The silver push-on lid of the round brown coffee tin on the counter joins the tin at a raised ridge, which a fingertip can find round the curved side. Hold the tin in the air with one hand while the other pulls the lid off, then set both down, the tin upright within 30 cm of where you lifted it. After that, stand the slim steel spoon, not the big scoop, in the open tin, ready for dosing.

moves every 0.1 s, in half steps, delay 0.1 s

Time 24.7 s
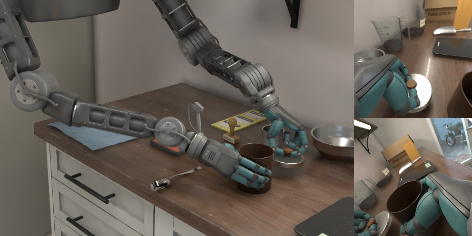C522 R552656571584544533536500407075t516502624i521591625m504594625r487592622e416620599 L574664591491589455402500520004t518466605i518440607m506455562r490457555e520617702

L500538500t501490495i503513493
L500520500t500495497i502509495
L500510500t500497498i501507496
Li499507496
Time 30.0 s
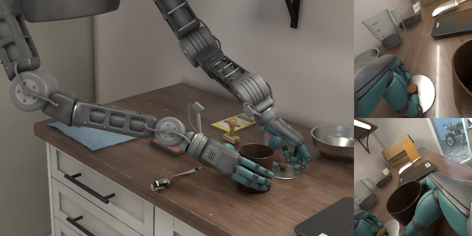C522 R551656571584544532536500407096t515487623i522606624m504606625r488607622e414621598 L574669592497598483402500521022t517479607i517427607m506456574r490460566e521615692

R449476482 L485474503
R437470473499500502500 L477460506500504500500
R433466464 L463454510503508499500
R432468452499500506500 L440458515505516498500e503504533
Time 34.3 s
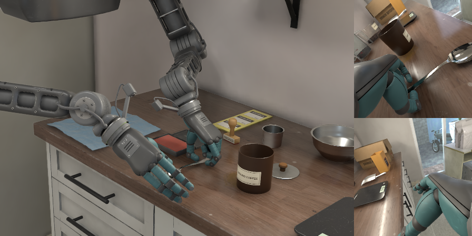C522 R503638522570567524531502405096t515487623i522606624m504606625r488607622e374598559 L521671602500600500423500564009t517470606i518436607m506456574r490460566e513621709

Lt500498501i500504501
Li500504501
Lt501497501i501504501
Lt501497500i501504500
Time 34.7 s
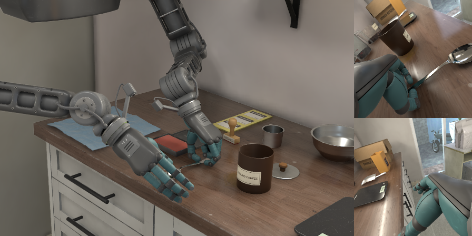C522 R503638522570567524531502405096t515487623i522606624m504606625r488607622e374598559 L521671602500600499423500564004t517468606i518440607m506456574r490460566e513621709

Lt501497500i501504501
Lt500497500i500504501
Lt500501500i499500500
Lt500498498i500502498m500500499r500500499
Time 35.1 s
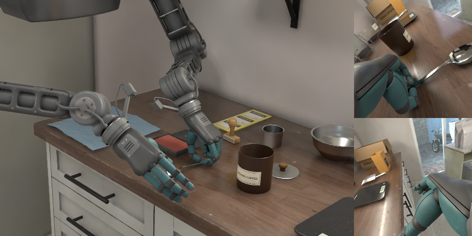C522 R503638522570567524531502405096t515487623i522606624m504606625r488607622e374598559 L521671602500600499423501564001t517465607i519443608m506456574r490460566e513621709

Lm500500497r500500498
Lt501497499i501504499
Lm500500498r500499498
hold
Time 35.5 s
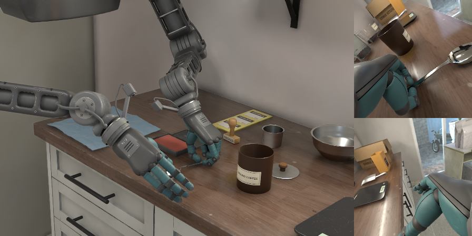C522 R503638523570567524531502405096t515487623i522606624m504606625r488607622e374598559 L521671602500600499423500564000t518465605i519443606m506456572r490460564e513621709

hold
L495500504
L495492504
L496472503
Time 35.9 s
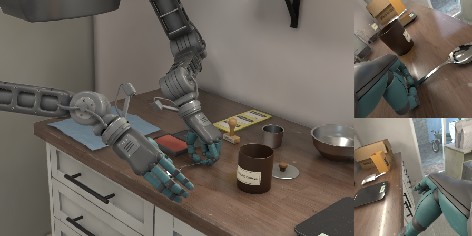C522 R503638523570568524531502405096t515487623i522606624m504606625r488607622e374598559 L521671603500600500423500564000t518465606i519444607m506456571r490459563e514621710

L500454500
L501446498
L500448500
L500460500t500496498m500500499r500500499
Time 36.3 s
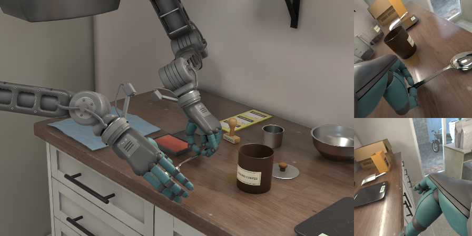C522 R503638523570567524531502405096t515487623i522606624m504606625r488607622e374598559 L521662603500600500423500564000t518465606i519444607m506456571r490459563e515620709

L500474500t500495498i500503500
L500488500t501494497i500504499m500500498r500500499
Lt501493497r500500499
Lt501492496i501506497m500500498r500500499
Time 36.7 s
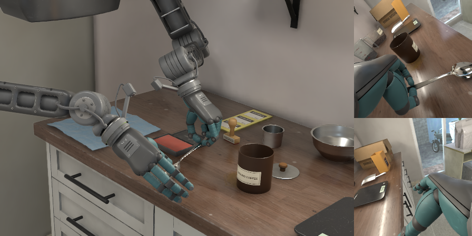C522 R503638523570568524531502405096t515487623i522606624m504606625r488607622e374598559 L521657603500600500423500564000t517465606i519445607m507456569r490459562e515620709

Lt501491496r500500499
Li501507497r500500499
Lt502490494m500500499r500500498
Lt502489494i501508497m500500498
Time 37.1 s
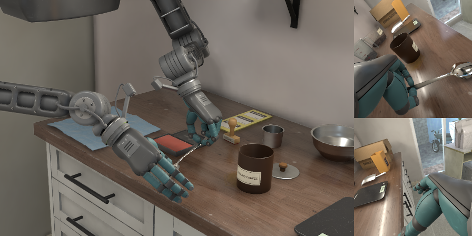C522 R503638523570568524531502405096t515487623i522606624m504606625r488607622e374598559 L521657603500600500423500564000t517465607i519445607m507456568r490459560e515620709

Lt502488493r500499499
Lt502487492i502508496r500499499
hold
Lt502485491i502509495m500499499r500500499
